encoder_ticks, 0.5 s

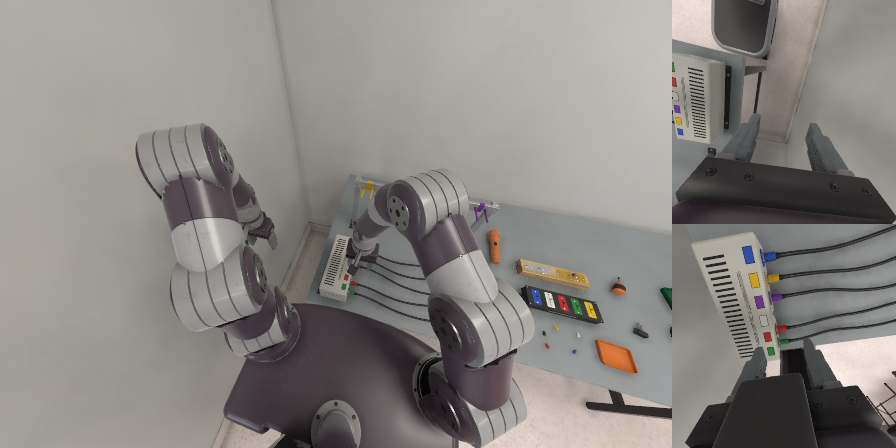R joints -38 35 21 104 0 21 35, 351 43 976, 0 0 -100, 7 -100 0, 54. L joints 36 2 42 109 0 27 -32, 300 364 1044, 0 0 -100, -7 100 0, 64. Torso joints 823. Base. Camera 10 24 1688, 55 17 -82, 30 -96 0
1611,2441,2281,3227,2049,2292,2442,54,2456,2074,2528,3283,2045,2356,1685,64,823,0,0,2048

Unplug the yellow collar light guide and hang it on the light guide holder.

1682,2459,2299,3224,2046,2256,2156,24,2274,2096,2553,3285,2051,2305,2079,28,823,0,0,2048
